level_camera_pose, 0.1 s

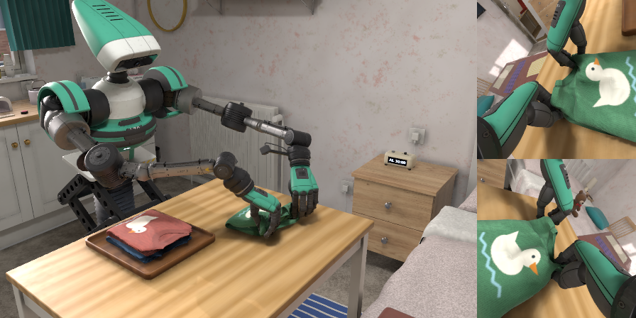R 63 577 1051, 0 100 0, 100 0 3, 0, tips 16 38 124, 22 54 127, 4 48 125, -12 47 122, -28 49 109. L 158 576 1141, -2 100 0, -6 0 100, 0, tips 14 -40 125, 22 -52 126, 4 -49 125, -13 -47 122, -28 -49 110. Base. Camera 604, -1 33 94, 100 2 0
R516644513500600500600500503000t500500500i500500500m500500500r500500500l500500500 L540644535498600500494500600000t500500500i500500500m500500500r500500500l500500500 B500500500

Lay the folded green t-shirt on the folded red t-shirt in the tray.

R516646513500600500600500503000t505541476i497471486m502489493 L540645535498600500494500600000t507457475i497528486m501511493r500499500
